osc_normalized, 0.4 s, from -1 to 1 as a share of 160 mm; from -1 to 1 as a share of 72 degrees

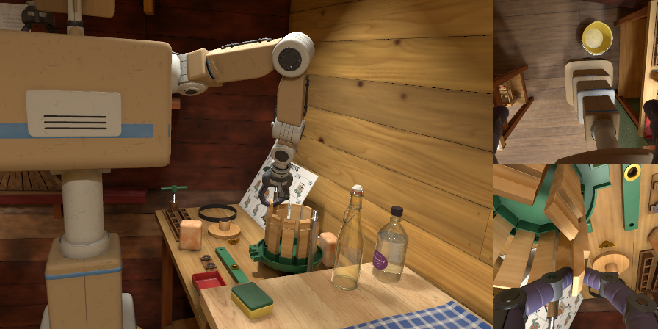R 28 -560 1038, 47 -11 -88, 27 96 3, 4, tips 0 -9 145, 0 12 146. L 390 123 1451, 0 0 -100, 0 -100 0, 126, tips 0 75 146, 0 -74 147. Base. Camera -1060 -61 1476, 91 -34 -25, -33 -94 6

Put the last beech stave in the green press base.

[-0.002, 0.005, -0.063, 0.000, 0.000, 0.000, 1.00, 0.000, 0.000, 0.000, 0.000, 0.000, 0.000, 0.000, 0.000, 0.000, 0.000, 0.000, 0.000, -1.00, 0.000, 0.000, 0.000, 0.000, 0.000, 0.000, 0.000, 0.000, 0.000]
